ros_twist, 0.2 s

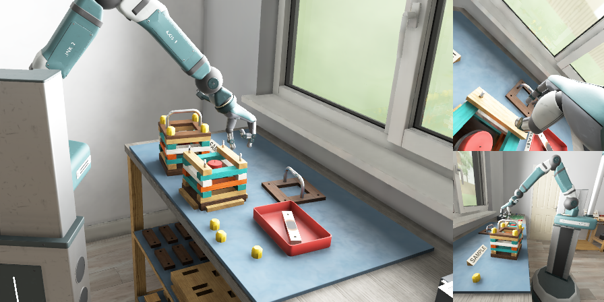R 302 -507 184, -3 -1 -100, 45 -90 0, 23, tips 15 20 124, 15 74 126, 6 44 74. Base. Camera -1036 -507 714, 92 3 -38, 4 -100 3

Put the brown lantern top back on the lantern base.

twist: {linear: {x: 0.051, y: -0.221, z: -0.041}, angular: {x: 0.02, y: -0.02, z: -0.10}}
gripper: {position: 0.023}
thumb: {thumb_x: 0.000, thumb_y: 0.000, thumb_z: 0.000}
index: {index_x: 0.000, index_y: 0.000, index_z: 0.000}
middle: {middle_x: 0.000, middle_y: 0.000, middle_z: 0.000}
cmd_vel: {linear: {x: 0.000, y: 0.000}, angular: {z: 0.00}}
